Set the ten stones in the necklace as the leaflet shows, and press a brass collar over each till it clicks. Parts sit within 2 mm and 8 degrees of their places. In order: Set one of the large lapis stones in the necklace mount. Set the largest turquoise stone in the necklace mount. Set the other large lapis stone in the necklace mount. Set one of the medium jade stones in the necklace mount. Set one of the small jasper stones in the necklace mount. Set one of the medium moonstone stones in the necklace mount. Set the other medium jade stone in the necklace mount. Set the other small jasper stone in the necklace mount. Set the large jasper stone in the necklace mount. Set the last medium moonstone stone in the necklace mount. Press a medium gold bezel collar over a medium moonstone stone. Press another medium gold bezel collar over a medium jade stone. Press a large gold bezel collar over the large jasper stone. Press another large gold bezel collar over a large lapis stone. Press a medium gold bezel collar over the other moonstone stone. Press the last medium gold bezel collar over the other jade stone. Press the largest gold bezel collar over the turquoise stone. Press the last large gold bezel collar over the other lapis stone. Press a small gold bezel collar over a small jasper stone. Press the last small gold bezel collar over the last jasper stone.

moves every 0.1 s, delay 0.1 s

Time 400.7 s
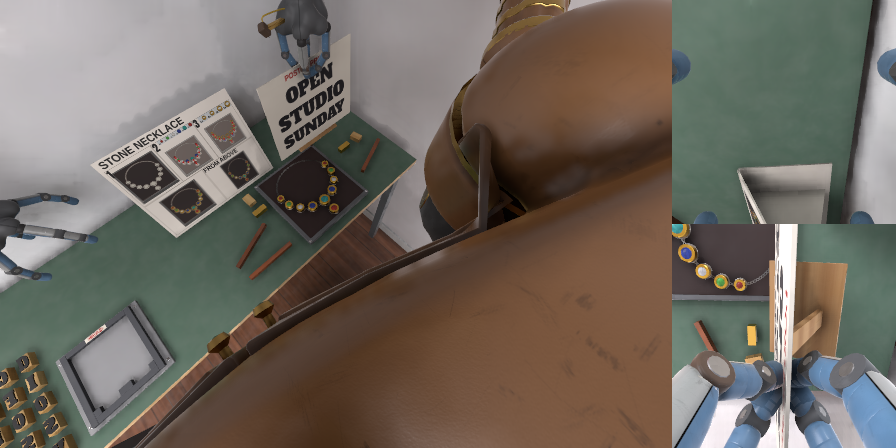C567 R481620418500600499500501600000t500489676i511500677m501509677r489499675e578543382 L311662309515598514401513511190t500605679i605500679m500395679r395500679e338595201

R482509535t507523483e466511511
R482515529t507523483i457496460e467514510
R487520519t507523484e475514507
R493521509t507523484
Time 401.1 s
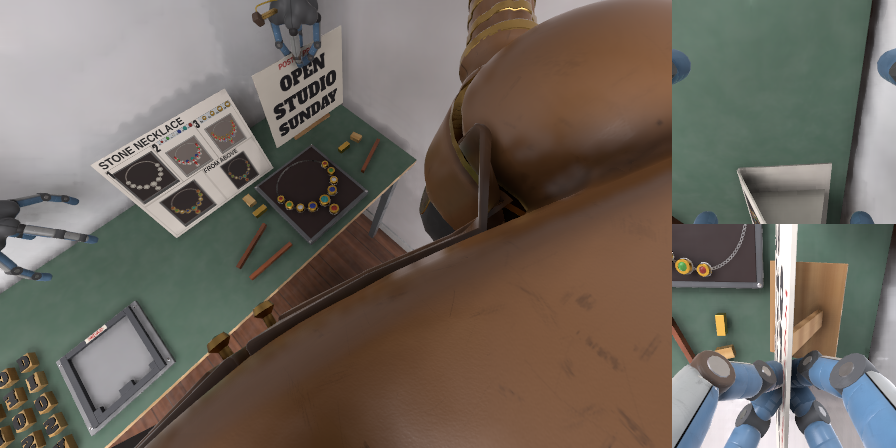C567 R474625437500600498500502600000t500489676i511500676m501509677r489499675e566548387 L311662309515598514401513511190t500605679i605500679m500395679r395500679e338595201

R498518502502500500500t507523484m498456458
R499512498t507523483
R500506498t507523483
Rt507523483
